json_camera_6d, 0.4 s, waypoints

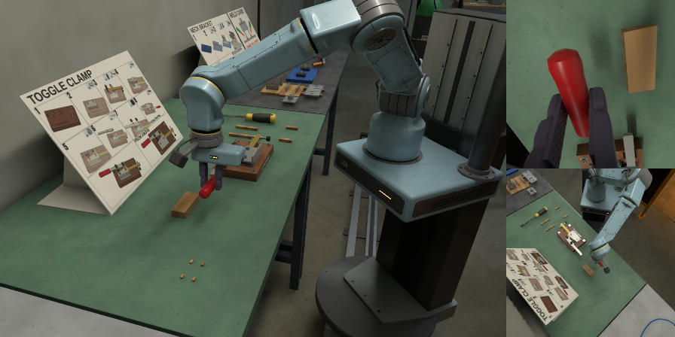R -99 29 826, -4 91 41, -96 -15 24, 21. Base. Camera 1363, 1 -87 -49
{"arm": {"position": [-0.099, 0.029, 0.826], "rotation": [-0.278, 0.385, -0.880, -0.960, -0.148, 0.239], "gripper": 0.021}, "base": [0.000, 0.000, 0.000]}

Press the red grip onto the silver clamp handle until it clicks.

{"arm": {"position": [-0.091, 0.017, 0.890], "rotation": [-0.280, 0.390, -0.877, -0.959, -0.148, 0.240], "gripper": 0.000}, "base": [0.000, 0.000, 0.000]}
